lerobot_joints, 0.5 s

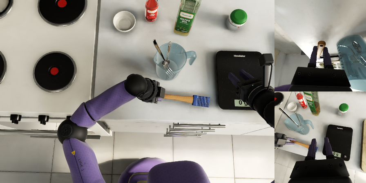R joints 92 65 -53 116 -103 78 -147, 429 -188 210, 72 24 -65, 31 -95 -1, 22. L joints 85 33 -75 95 91 -75 -39, 409 18 42, 8 -44 -90, 98 -11 14, 16. Torso joints 331. Camera 187 84 915, 26 1 -97, 3 -100 0
{"right_j1.pos": 92.2, "right_j2.pos": 64.8, "right_j3.pos": -53.4, "right_j4.pos": 116.4, "right_j5.pos": -103.0, "right_j6.pos": 78.3, "right_j7.pos": -147.4, "right_grip.pos": 33, "left_j1.pos": 85.2, "left_j2.pos": 33.2, "left_j3.pos": -74.9, "left_j4.pos": 94.6, "left_j5.pos": 90.9, "left_j6.pos": -74.8, "left_j7.pos": -39.2, "left_grip.pos": 24, "t1.pos": 331.4}

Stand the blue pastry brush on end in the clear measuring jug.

{"right_j1.pos": 92.1, "right_j2.pos": 64.7, "right_j3.pos": -53.5, "right_j4.pos": 116.4, "right_j5.pos": -103.0, "right_j6.pos": 78.3, "right_j7.pos": -147.4, "right_grip.pos": 33, "left_j1.pos": 97.1, "left_j2.pos": 34.5, "left_j3.pos": -70.1, "left_j4.pos": 96.5, "left_j5.pos": 85.3, "left_j6.pos": -79.1, "left_j7.pos": -62.4, "left_grip.pos": 0, "t1.pos": 331.4}
